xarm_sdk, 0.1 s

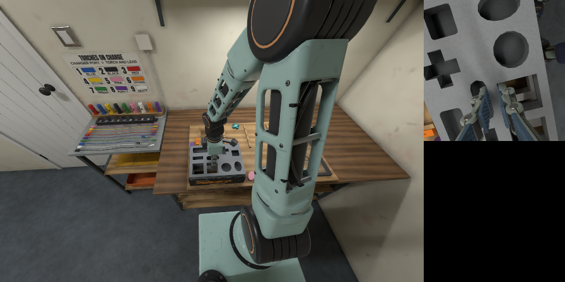R 360 93 111, 0 0 -100, -100 0 0, 14. Base. Camera -4 130 724, 62 -4 -78, -7 -100 0
arm.set_servo_cartesian([360.0, 93.1, 111.4, 180.0, -0.3, -90.0])
arm.set_gripper_position(86)
base.move(0.0, 0.0, 0.0)

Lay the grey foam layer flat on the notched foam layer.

arm.set_servo_cartesian([360.0, 93.7, 107.5, 180.0, -0.3, -90.0])
arm.set_gripper_position(56)
base.move(-0.1, 0.0, 0.0)
